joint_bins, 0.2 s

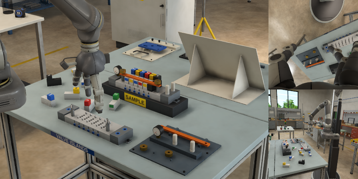R joints 90 6 51 129 -22 55 -132, 350 -249 273, 0 -1 -100, 11 99 -1, 109, tips 0 -69 176, 30 125 157, 0 63 178, -30 125 157. Torso joints 879. Base. Camera -143 -1549 938, 41 81 -42, 89 -46 -2

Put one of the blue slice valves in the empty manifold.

108 125 135 139 130 119 165 164 128 127 128 128 127 129 128 122 128 128 127 129 128 128 128 128
